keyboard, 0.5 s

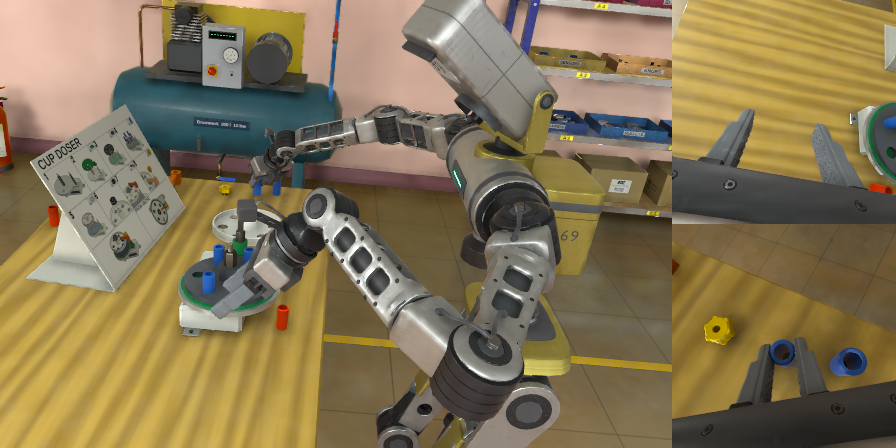R -161 718 1707, -40 76 51, 79 0 62, 22. L -112 520 795, -67 74 6, 9 0 100, 60. Base. Camera 761, 4 44 90, 100 -9 0

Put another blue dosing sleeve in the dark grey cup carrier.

R> a30 r31 s68 q8 x4
